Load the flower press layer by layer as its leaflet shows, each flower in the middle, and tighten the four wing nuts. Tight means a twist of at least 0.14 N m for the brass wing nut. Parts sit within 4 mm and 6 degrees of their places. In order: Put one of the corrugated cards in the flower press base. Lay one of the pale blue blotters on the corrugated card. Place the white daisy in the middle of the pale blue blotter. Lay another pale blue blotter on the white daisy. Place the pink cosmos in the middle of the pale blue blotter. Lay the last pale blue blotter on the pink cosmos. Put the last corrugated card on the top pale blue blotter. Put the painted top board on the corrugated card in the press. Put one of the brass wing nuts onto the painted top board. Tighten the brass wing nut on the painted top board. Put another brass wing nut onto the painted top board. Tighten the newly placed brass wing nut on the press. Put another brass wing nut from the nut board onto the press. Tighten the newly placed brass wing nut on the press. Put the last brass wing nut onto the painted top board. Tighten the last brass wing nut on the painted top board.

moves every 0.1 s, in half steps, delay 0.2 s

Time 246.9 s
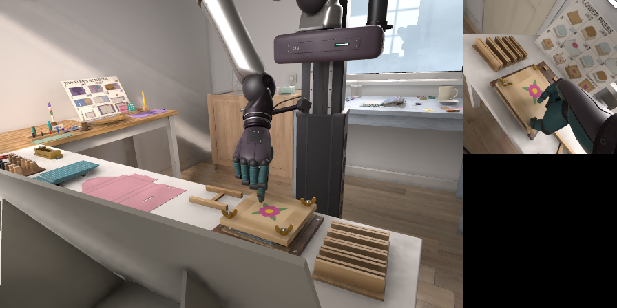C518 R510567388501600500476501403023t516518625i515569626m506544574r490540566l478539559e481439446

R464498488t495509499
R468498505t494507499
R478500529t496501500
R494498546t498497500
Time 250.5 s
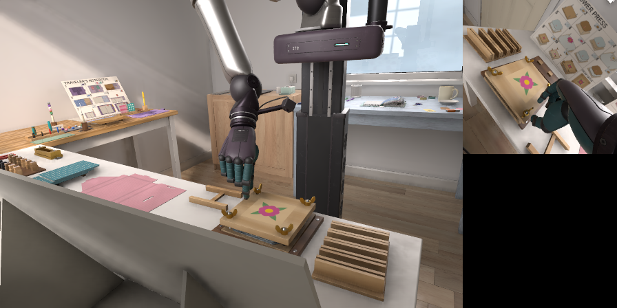C518 R503568393500600500476500403017t515524624i515569626m506544574r490540566l478539559e479439454

R545500501e502510482
R538500482
R528500468
R512498460t502501500
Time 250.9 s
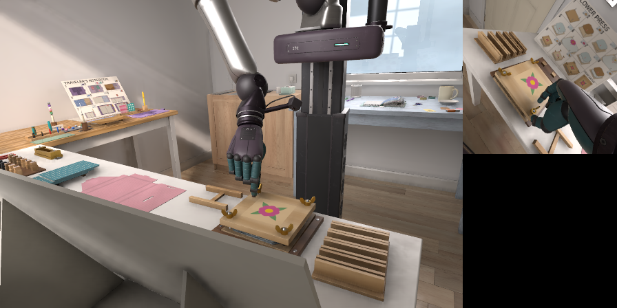C518 R508567395500600500477500403017t515524624i515569626m506544574r490540566l478539559e479440453

R495500461t503503500
R474498471t504506500
R459500485t503509499
R457498486t500511499
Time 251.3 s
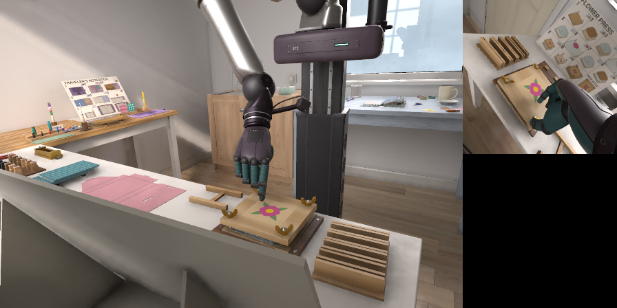C518 R511568390501600500478501403023t513518625i515569626m506544574r490540566l478539559e480440447

R461498484t496511498
R463498495
R470500516499498502500t493504499
R486500539t498498501
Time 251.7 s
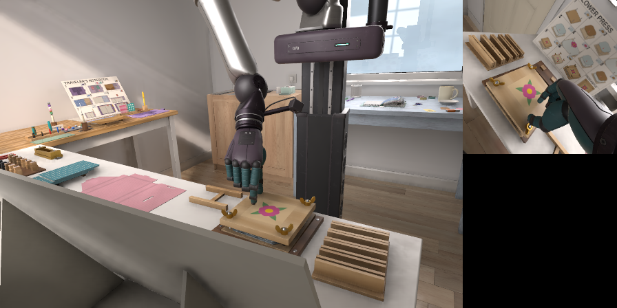C518 R505567386501600500477500403013t518528624i515569626m506544574r490540566l478539559e480439448

R503498550t499496501
R523500549t501496501
R535500538
R544500520e497512501
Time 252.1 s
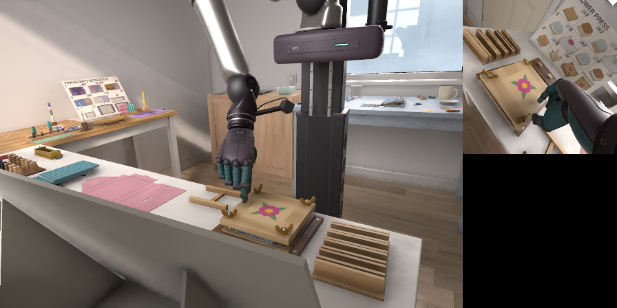C518 R502568391500600500478500402014t514527624i515569626m506544574r490540566l478539559e479439453

R545500501t500499500e502512482
R540500483
R528500468
R512498460
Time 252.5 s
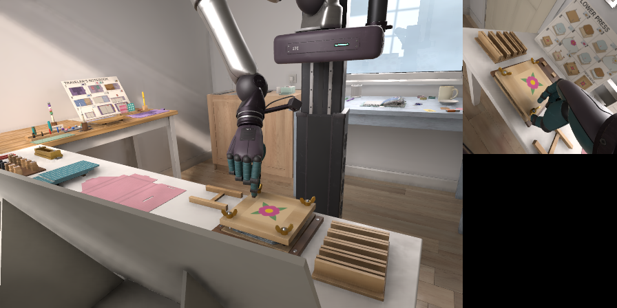C518 R508568395500600500478500402016t515525625i515569626m506544574r490540566l478539559e478441454

R495498461
R474498471t504506499
R458498484t503509499
R456498483t500511498
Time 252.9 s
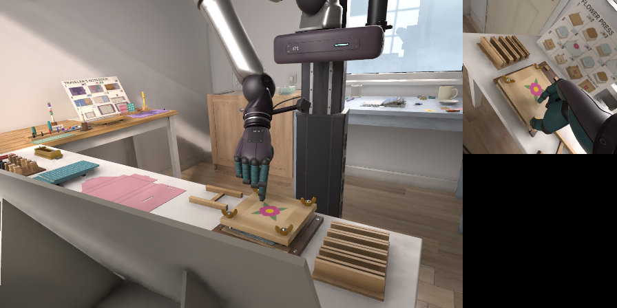C518 R511568390500600500478500402024t513518625i515569626m506544574r490540566l478539559e480441448

R461498484t496511498
R463498495t492510498
R470500516t493505499
R485498538t497498501
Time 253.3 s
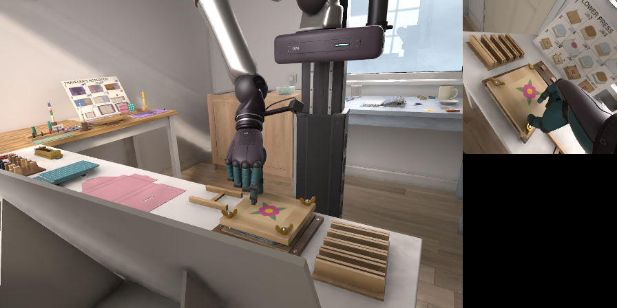C518 R505568386500600500478500402014t519528624i515569626m506544574r490540566l478539559e480439449

R503498550t499495501
R521500548
R534500539
R544500520t501499500e498512499
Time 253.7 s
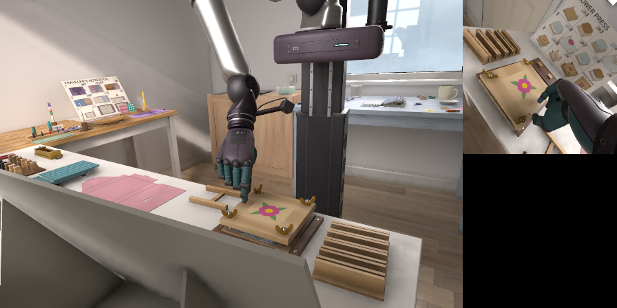C518 R502568391500600500478500402014t514527624i515569626m506544574r490540566l478539559e479439454

R547500502e502512482
R541500482e508506462
R528500468e511504457
R511498462
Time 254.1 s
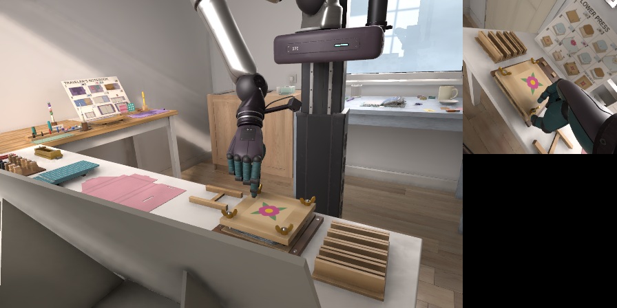C518 R508568395500600500478500402017t515525624i515569626m506544574r490540566l478539559e478441455

R493498460
R474498471t504505500
R459498482t503508500
R458498484t500510499
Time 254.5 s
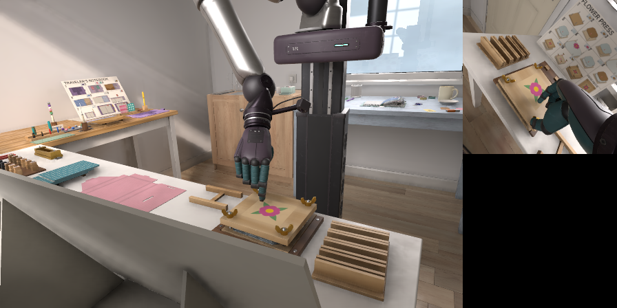C518 R510568389500600500478500402024t515517625i515569626m506544574r490540566l478539559e480441448

R461498484t496511499
R463498495
R468500515t492506499
R485498538t497499500
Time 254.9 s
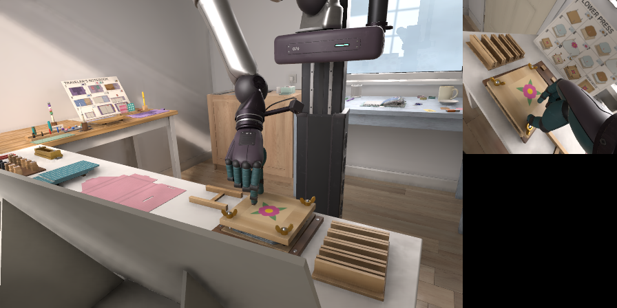C518 R505568386500600500478500402014t519527624i515569626m506544574r490540566l478539559e480440449

R500498548t499496500
R508498539
R507500522t501497500
hold
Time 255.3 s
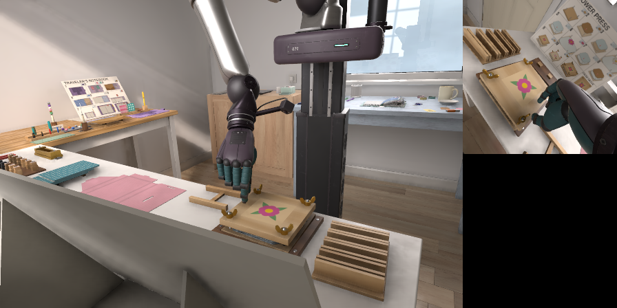C518 R502568392500600500478500402015t514527624i515569626m506544574r490540566l478539559e478440455

hold
hold
hold
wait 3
R514498512
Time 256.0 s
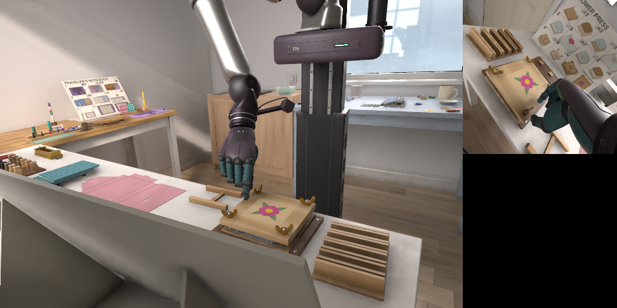C518 R503568393500600500478500402017t515525624i515569626m506544574r490540566l478539559e478440456

R528498519
R541500515
R545500501e502510479
R540500483
R528500468
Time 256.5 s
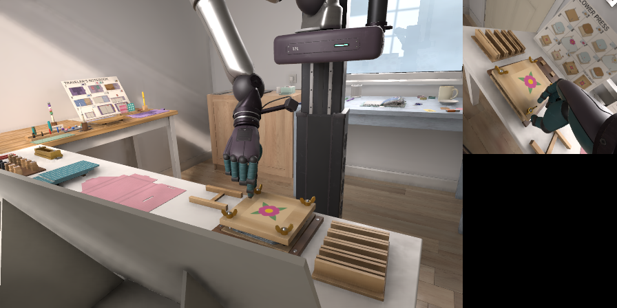C518 R506568395500600500478500402017t515525624i515569626m506544574r490540566l478539559e478440456

R512498460
R493498460
R474498471t504505500
R459498482t503508500
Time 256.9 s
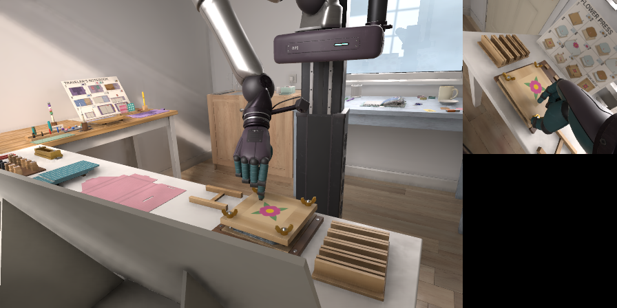C518 R511568391500600500478500402022t513519625i515569626m506544574r490540566l478539559e480441449

R456498483t500510499
R462498482t495510499
R461498493t492510498
R470500516t492506499
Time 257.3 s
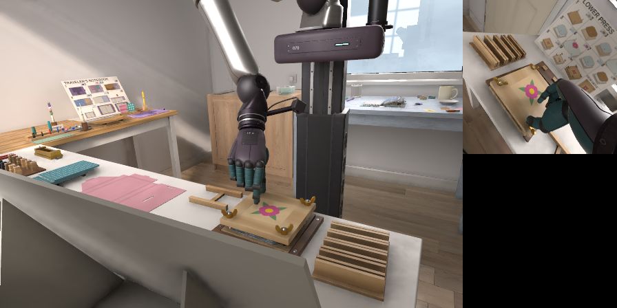C518 R506568387501600500478500402020t523521625i515569626m506544574r490540566l478539559e480440449

R484498539t497499500
R505498551t499496501
R521500548e489510538
R535500538t501497500e493510522
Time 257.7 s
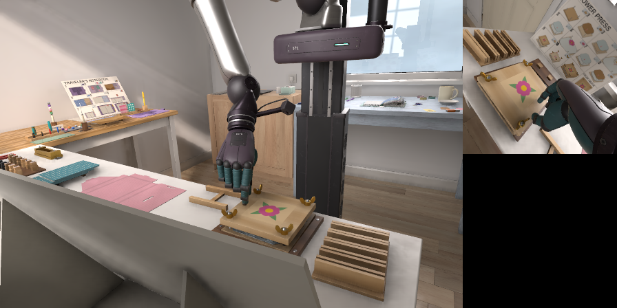C518 R502568390500600500478500402013t514528624i515569626m506544574r490540566l478539559e478440454

R543500519
R545500501
R540500483
R528500468
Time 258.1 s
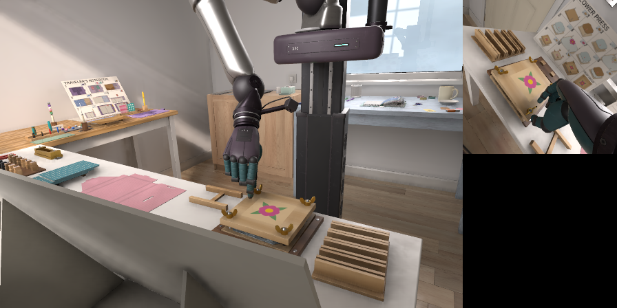C518 R506568395500600500478500402017t515525624i515569626m506544574r490540566l478539559e478441457

R511498462
R495498461
R474498471t504506500
R459498482t503509500
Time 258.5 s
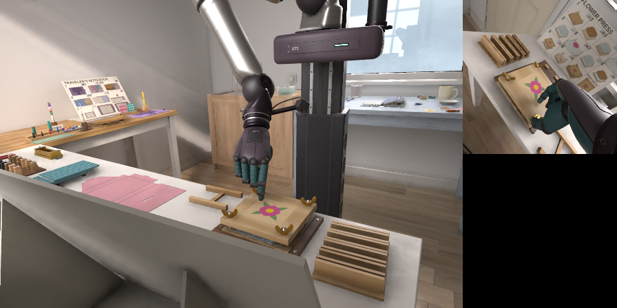C518 R511568392500600500478500402022t512520625i515569626m506544574r490540566l478539559e479442450

R456498483t500512499
R460498481t496512498
R461498493t492511498
R468500515t491508498
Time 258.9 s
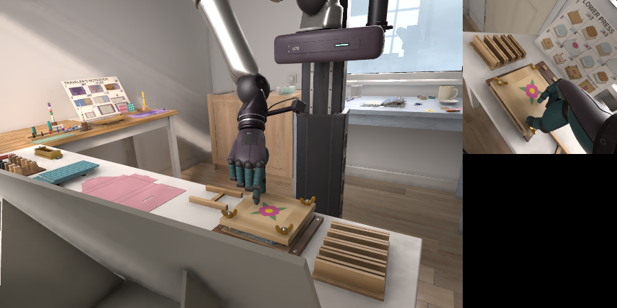C518 R507568388501600500478501402022t524519625i515569626m506544574r490540566l478539559e480441449

R486498539t497499500
R504498548500496500500t499495501e485508552
R517498543500472500500e485506555
R522500532500446500500
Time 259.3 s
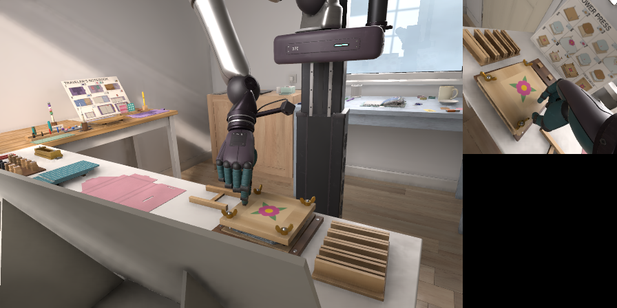C518 R502568389500600500478500402011t514530623i515569626m506544574r490540566l478539559e479440453

R524500521500424500500
R526500519500418500500
R523498515500426500500
R517498514500442500500t500506500i500494500
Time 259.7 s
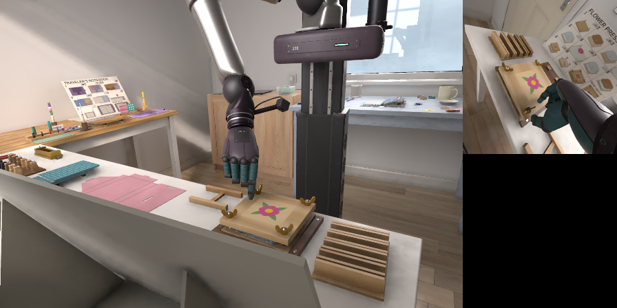C518 R505568394500600500502500400016t515525624i515569626m506544574r490540566l478539559e477442462

R511498509500464500500
Ri500494500
Rt501500500i500498500
Rt501505499i501494499m500500499r500500499
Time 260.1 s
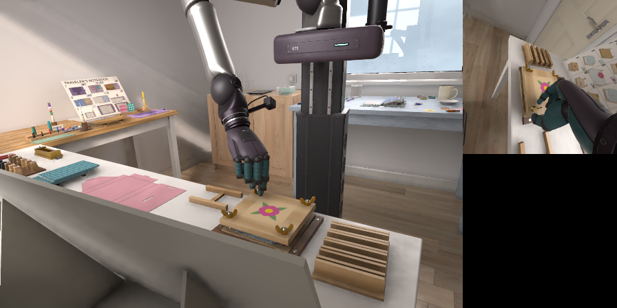C518 R508568396500600500537500407010t515529624i515565626m506544574r490540566l478539559e475446471

Rt500503500i500497500m499500500r500500499
Rt500503499i500495499
Rt500498500i500501500r500500501
Rt500499500i500501500
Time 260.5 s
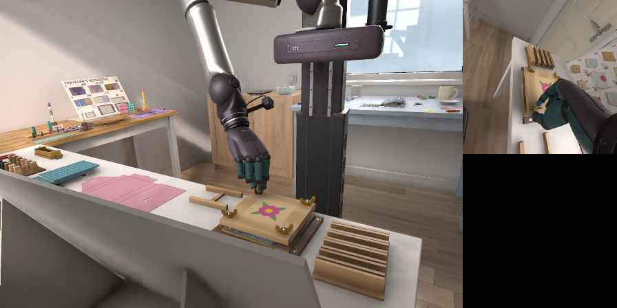C518 R508568397500600500540500408003t515533624i516560625m506544574r490540566l478539559e475447472

Rt500500501m501500500
hold
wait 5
R504500501500520500500
R504500501500542500500
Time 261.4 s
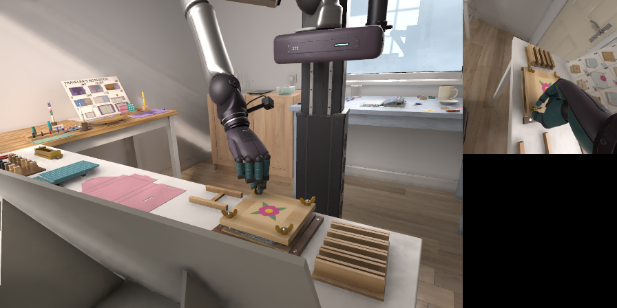C518 R508568397500600500540500408003t515533625i516560625m507544574r490540566l478539559e475447472

R506498499498568499500
R503498499500588500500e514472428
R501498503500598500500
R499500504502604501500
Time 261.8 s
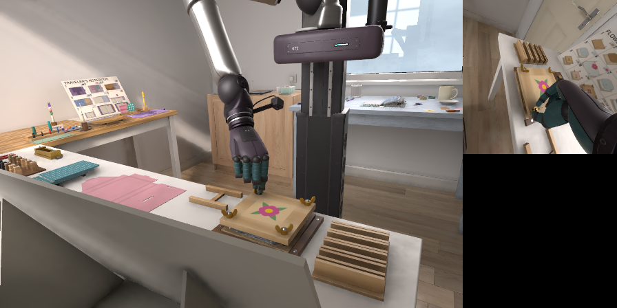C518 R509568396501600500516500401004t515533625i516560625m507544574r490540566l478539559e476443466

R499500504502602501500t501502499
R499500504502600501500
R502500504502590501500e506542454
R502500504502580501500t502503499
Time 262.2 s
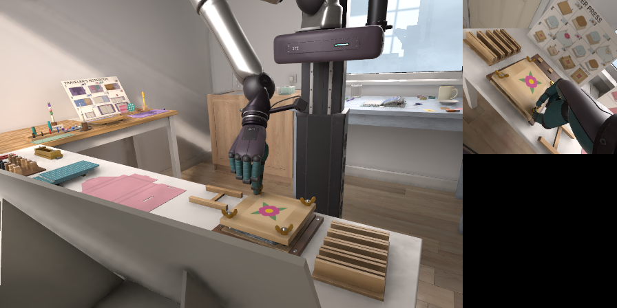C518 R508568396501600499459500409005t514532625i516560625m507544574r490540566l478539559e478443455

R502500504502570501500
R503500502502562501500t503503499
R503500502502556501500e506536473
R502500501502552501500t504503500
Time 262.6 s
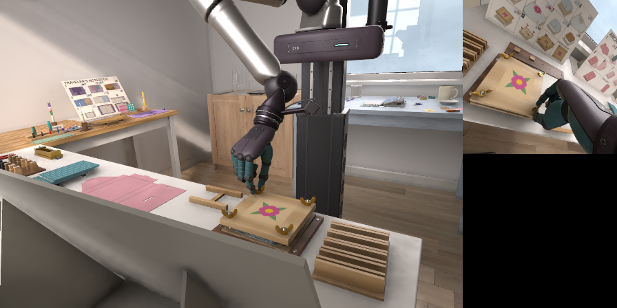C518 R508568397501600499423500436005t513532624i516561626m507544574r490540566l478539559e478449449

R502500501502550501500t505503500i499499500e503536485
R502500501502550501500t504504499i500496499r500500499
R502498501500550500500t504508498i501491497m500500497r500500497l501500498
R503500502500548500500
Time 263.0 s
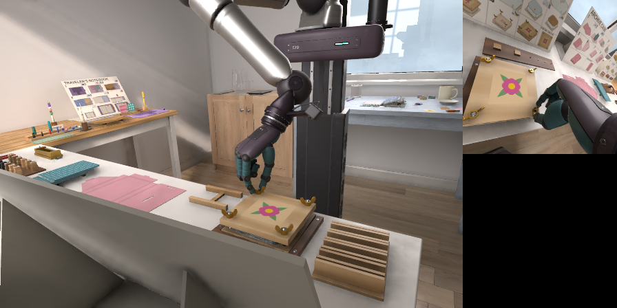C518 R508568396500600500406500465005t511532624i516561626m507544574r490540566l478539559e479457444

R501500503500538500500i500494498m500500497r500500497l501500497
R501498503502528501500i500494498m500500497r500500497e504524493
R501498503502522501500t507509498i500493498m500500497r500500497l500500498
R501498503500518500500m500500497r500500497l500500498
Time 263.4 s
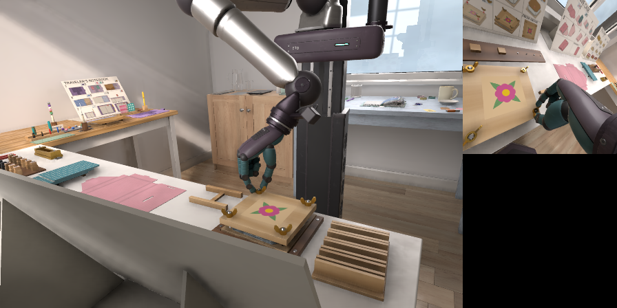C518 R509568396501600500401500486004t508532624i517559625m507544571r490540563l479539557e480460443

R501498503500518500500m500500497r500500497l500501498
R501498503500518500500i500494498m500500497l500501498
R501498503500518500500t508507499i500495498m500500497r500501498l500501498
R501498503500518500500m500501498
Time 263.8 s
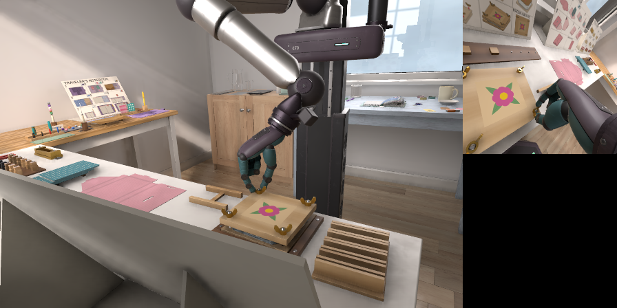C518 R509568396500600500400500496004t507532623i517559625m507544567r490540559l479540554e480463443

R501498503500518500500t508506499i500496499r499502499
R501498503500518500500t508507499i500495499
R501498503500518500500t508508499i500494499
R501500503500516500500
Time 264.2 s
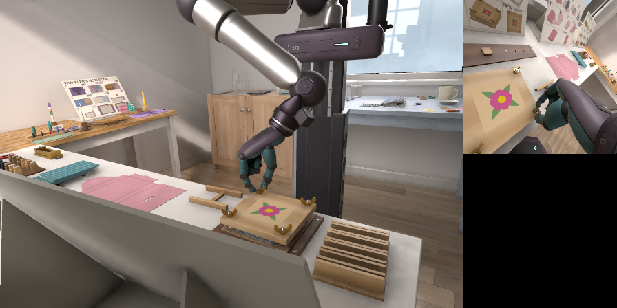C518 R509568396500600500400500506005t507532624i517559625m507545565r490542558l478541552e480464442

R503500502500516500500t508505500i499497499m500499501
R502500501500518500500t509504500i499498499m500499502r500500501l500500501e503520499
R501498503500498500500i499499499m500499503r500499502l500500502
Rr500499503l501499502
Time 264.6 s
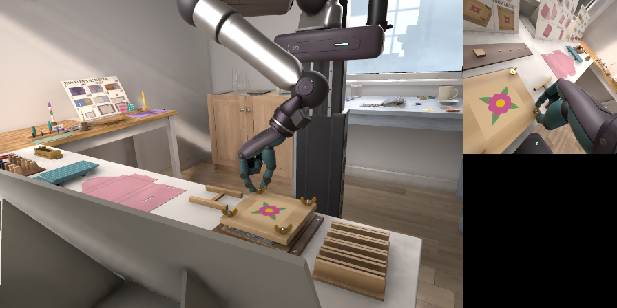C518 R508568396500600500401500514002t505534623i517558625m507544565r490542558l478541552e481466442

R501498503m500500502l501499502
hold
hold
R501500503500490500500t510503501i499499500m500500501r500500501
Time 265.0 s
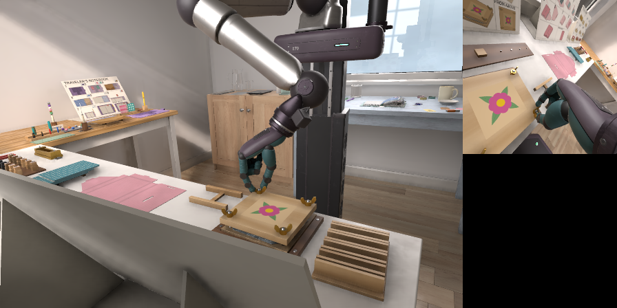C518 R508568396500600499401500512002t505534623i517559625m507544568r490541561l479540555e481466442

R501500503500478500500t510502501m499500502l500500501
R501498503500454500500i499500500r500500502
R499500502500434500500t509502500m500500502l500500502
R500498500500418500500
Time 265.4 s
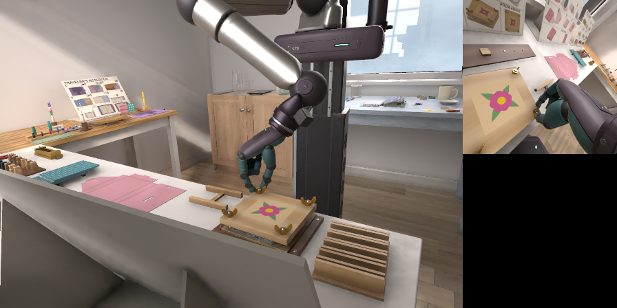C518 R509568397500600500400500504003t507533624i517559625m506544570r490541562l478540556e480465442

R500498500500410500500i499498500m500500502r500499501e494438520
R502494501500408500500
R502486501500412500500i500499500r500500501l501500501
R503468502500420500500t502500500i500503500m500500502r500500502l500500502e497424537
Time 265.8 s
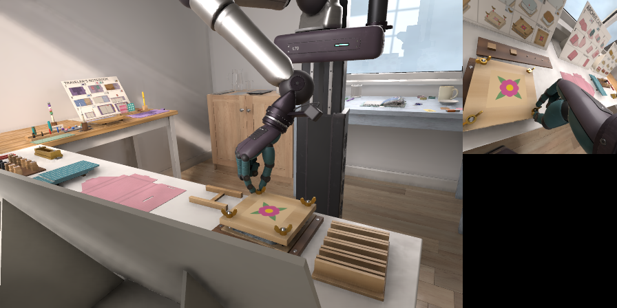C518 R508568396500600500409500459003t513533624i516558625m506544572r490540563l478540557e480456444

R503448502500432500500t501495500i499508500e501410539
R506426502500452500500t500482500i499519500l500500501e508400534
R510412499498470499500t500477500i499524500r500500501
R516404494
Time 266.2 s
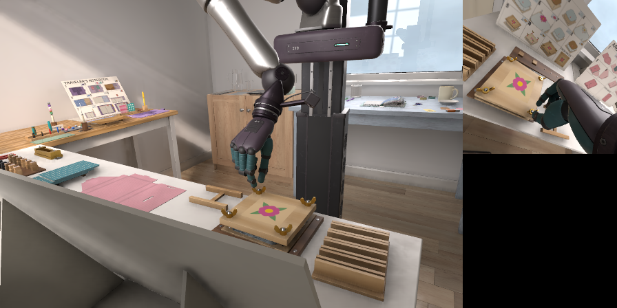C518 R509561396500600501438500421012t515527624i515566625m506544574r490540565l478540559e480439450

R520400492
R524400489500500500500e547394505
R524406489
R523424491
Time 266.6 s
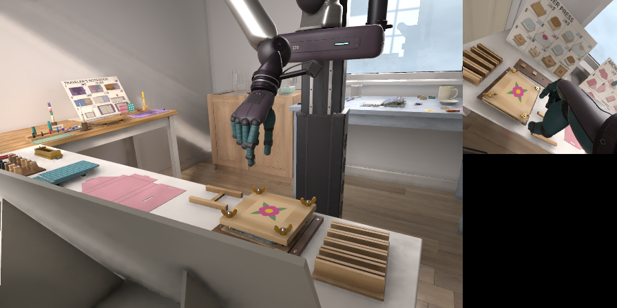C518 R511544395500600500443500418039t515510624i515584625m506544574r490540566l478540559e485421452

R516446494
R509470497
R504486501
hold
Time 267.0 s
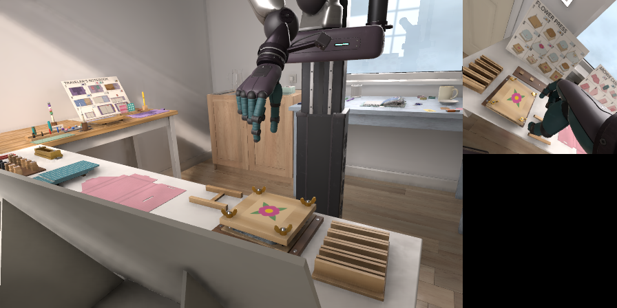C518 R514535393500600500443500418039t515510624i515584625m506544574r490540566l478540559e491411452

hold
R502498501
hold
hold
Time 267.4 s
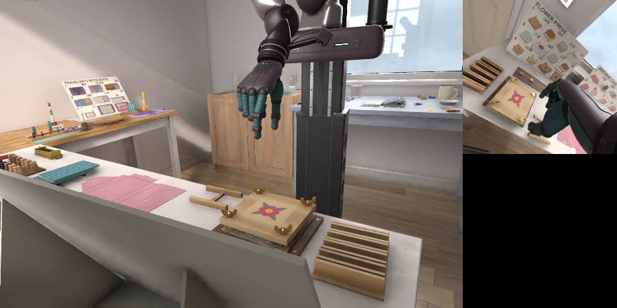C518 R514534393500600500443500418039t515510624i515584625m506544574r490540566l478540559e493409452

hold
hold
hold
hold
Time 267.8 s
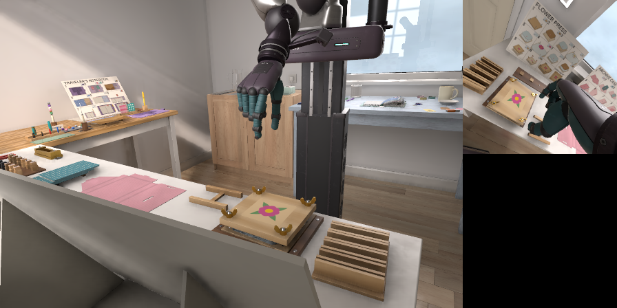C518 R514534393500600500443500418039t515510624i515584625m506544574r490540566l478540559e493409452

R499498502
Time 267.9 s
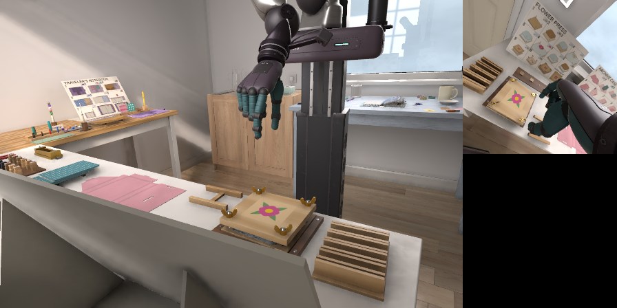C518 R514534393500600500443500418039t515510624i515584625m506544574r490540566l478540559e493409452

hold
hold
hold
hold
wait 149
done
